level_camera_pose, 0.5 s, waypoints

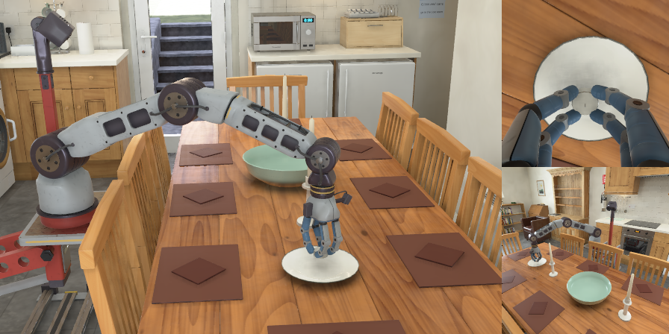R 167 684 1356, -1 100 0, 52 0 -85, 16, tips 19 -16 146, 18 16 146, -18 13 145, -18 -14 146. Base. Camera 741, -1 32 95, 100 2 0
R542671589499600500552500415016t500500500i500500500m500500500r500500500 B500500500

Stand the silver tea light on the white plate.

R543679591500600500553501415002t499510496i500484493m501488496r500514494
